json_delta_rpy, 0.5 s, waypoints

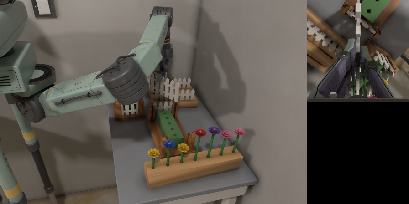R 671 115 211, 1 0 -100, -81 -59 -1, 5. Camera 432 -716 662, 21 81 -55, 97 -23 3

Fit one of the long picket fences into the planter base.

{"arm": {"position": {"x": -37.9, "y": -122.0, "z": -0.1}, "rotation": {"roll": -0.1, "pitch": 0.7, "yaw": -32.3}, "grip": 0.00}}
